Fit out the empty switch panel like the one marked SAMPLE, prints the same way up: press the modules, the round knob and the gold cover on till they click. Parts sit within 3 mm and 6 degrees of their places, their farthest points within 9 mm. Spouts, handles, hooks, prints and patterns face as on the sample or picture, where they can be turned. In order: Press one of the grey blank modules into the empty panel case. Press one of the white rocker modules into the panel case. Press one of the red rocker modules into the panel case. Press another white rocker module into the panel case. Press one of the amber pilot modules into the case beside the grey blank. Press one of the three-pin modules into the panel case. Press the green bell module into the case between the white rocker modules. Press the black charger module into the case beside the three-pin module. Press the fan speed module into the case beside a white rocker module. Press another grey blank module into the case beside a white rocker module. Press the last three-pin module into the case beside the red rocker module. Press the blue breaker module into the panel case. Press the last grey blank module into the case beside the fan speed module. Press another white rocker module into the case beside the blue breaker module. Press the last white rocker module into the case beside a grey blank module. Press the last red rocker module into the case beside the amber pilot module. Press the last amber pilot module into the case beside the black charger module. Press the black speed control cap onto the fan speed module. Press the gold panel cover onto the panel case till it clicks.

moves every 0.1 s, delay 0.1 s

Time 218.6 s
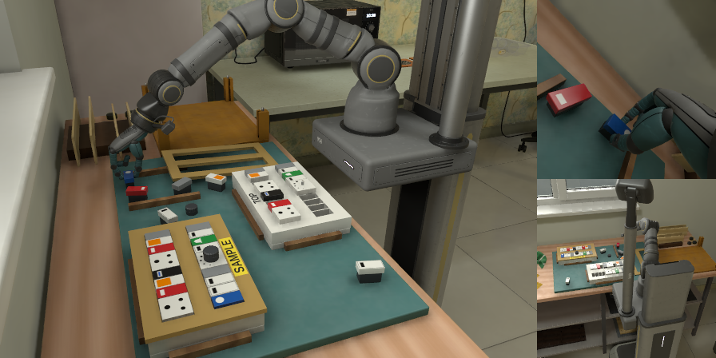C528 R423617484500600500405500469009t513524605i513555606m505537562e510534523

Rt501513495i502487495m500500497
Rt501514496i502487496
R500496500m500500497
R500492500m500500497
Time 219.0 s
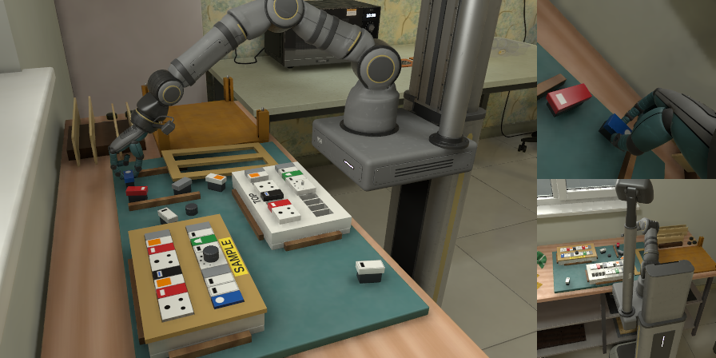C528 R423617484500600500405500469008t513525604i513554605m506537559e510534523

R501483500500498500500i502487496
R502473500500495500500m500500497
R509466497500490500500
R519463492500485500500
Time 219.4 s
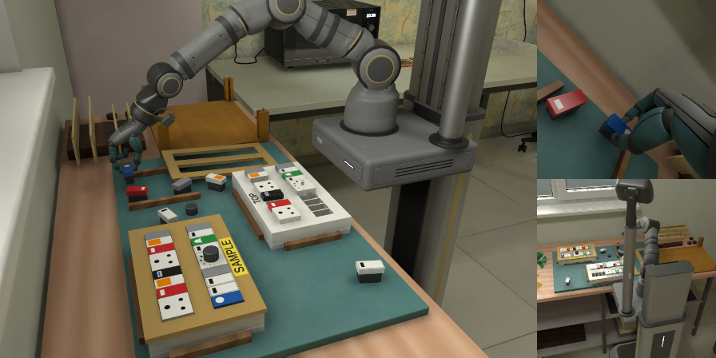C528 R424611484500600500406500465007t513525604i514554605m506537556e512531526

R532467487500481500500m500500498e516478524
R543476482500479500500e518478524
R551486478500477500500
R556493476500476500500m500501498
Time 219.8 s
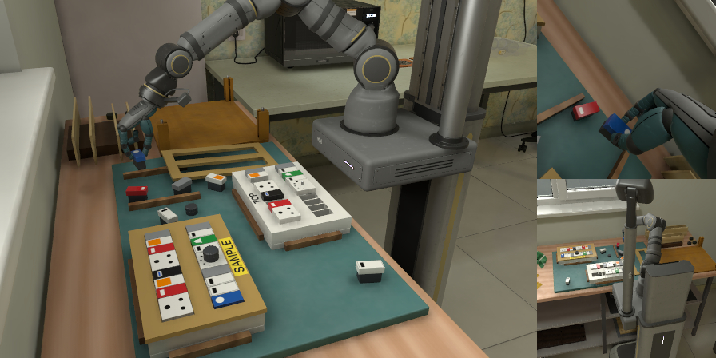C528 R435602479500600500416500446007t513525604i514554605m506537554e517524533

R558497475500476500500
R559499475500476499500
R559500474500476499500
R559501474500475499500
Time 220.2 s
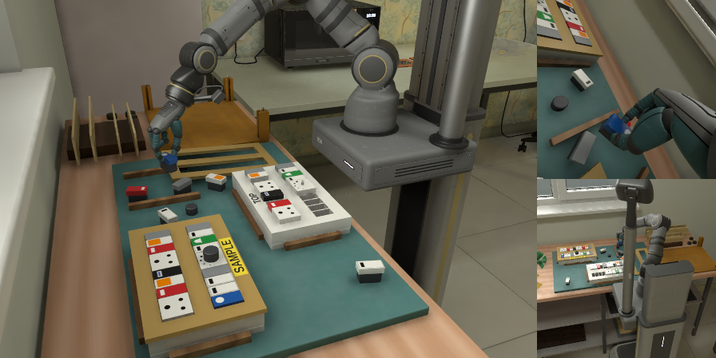C528 R454601471500600500433500425008t513525604i514554605m506538552e522519538

R559501474500475499500
R560500475500475499500
R559500475500476499500
R559500475500476500500
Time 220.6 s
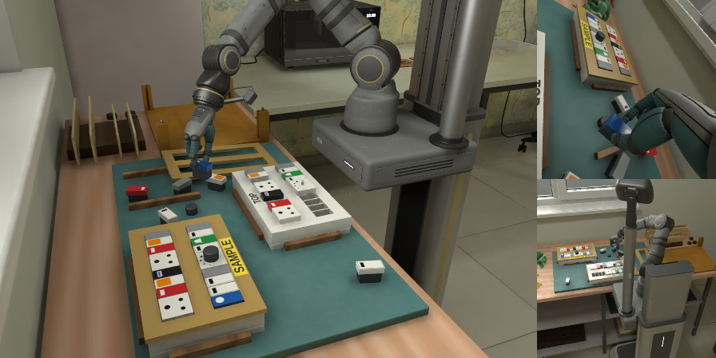C528 R473601463500600500456500410008t513525604i514554605m506538552e525517542

R559500475500476500500
R559500475500476500500
R559500475500476499500
R559500475500475499500
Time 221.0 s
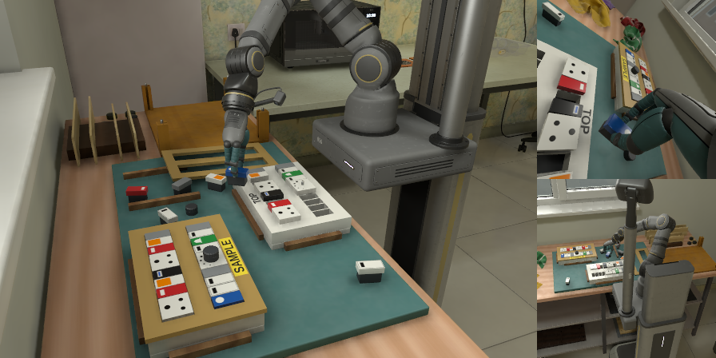C528 R492601455499600501481500402008t513525604i514554605m506538552e526517543

R559500474499475499500
R558500475499475499500
R558500475500476499500
R558500475500476499500
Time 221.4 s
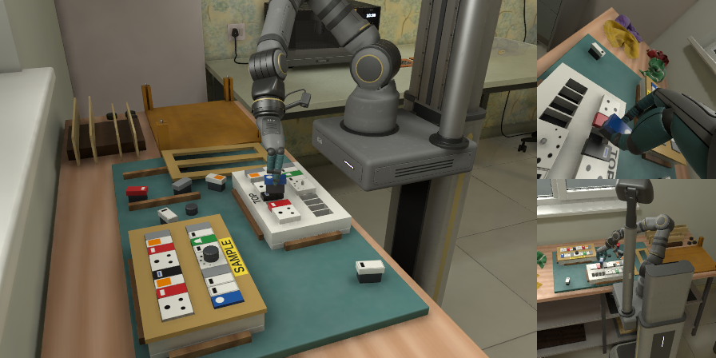C528 R511602447500600500509500400008t513525604i514554605m506538552e523519541

R553502477500478500500e488508483
R546505481500481500500
R534506486500486500500
R520506492500491499500
